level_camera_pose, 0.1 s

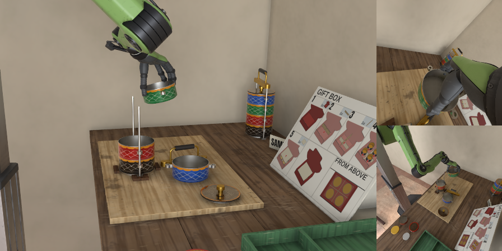R -97 271 1364, 16 98 8, 57 -15 81, 96, tips 15 -14 121, 22 106 124, 3 103 127, -14 101 123. Base. Camera 1322, 1 28 96, 100 -2 0
R476568591516598508557485581096t500500500i500500500m500500500r500500500 B500500500

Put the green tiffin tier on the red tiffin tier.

R476562580519598505558485580089t497516503i499496501m501489501r502490501
